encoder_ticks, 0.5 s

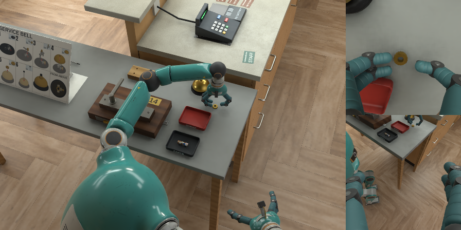R joints 6 92 80 105 -35 92 -124, 344 -323 271, 28 78 -56, 96 -26 11, 126, tips 0 -75 146, 12 74 147, -12 74 147. L joints 120 64 -71 73 -84 99 -4, 629 249 18, 1 0 -100, 76 -65 0, 34, tips 0 26 130, 12 -24 130, -12 -25 130. Torso joints 303. Base. Camera -147 -720 1520, 30 54 -79, 84 -54 -5
2111,3091,2964,3242,1650,3100,638,126,0,-75,146,12,74,147,-12,74,147,3417,2776,1243,2878,1087,3169,2005,34,0,26,130,12,-24,130,-12,-25,130,303,0,0,2048

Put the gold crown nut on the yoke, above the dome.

2110,3090,2962,3244,1649,3099,637,126,0,-75,146,12,74,147,-12,74,147,3420,2784,1224,2890,1098,3154,2009,33,0,26,130,12,-25,130,-12,-25,130,304,0,0,2048
